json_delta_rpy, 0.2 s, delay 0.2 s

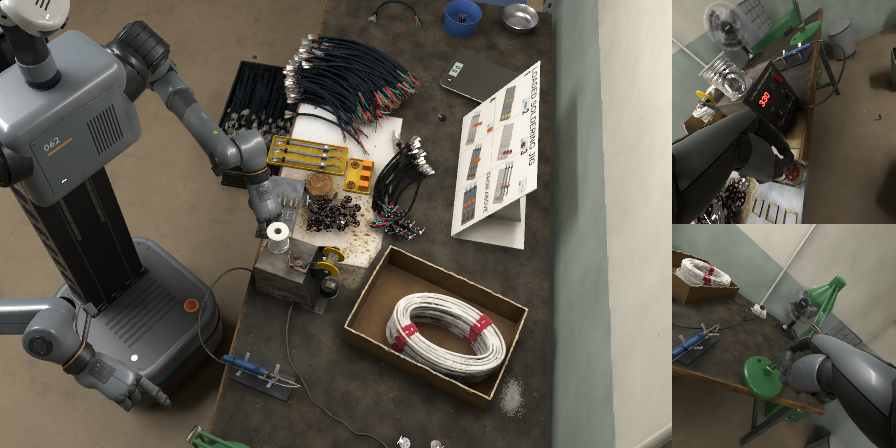R 528 -266 955, 26 5 -96, 94 20 26, 0, tips 35 77 94, 30 110 120, 6 40 64, -13 37 60. L 363 255 793, 0 0 -100, -92 40 0, 0, tips 16 -42 123, 24 -53 124, 6 -45 63, -14 -42 57. Base. Camera 1079 -409 2322, -32 44 -84, 76 64 4

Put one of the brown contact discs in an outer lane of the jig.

{"left": {"position": {"x": 0.5, "y": -0.6, "z": -4.5}}}
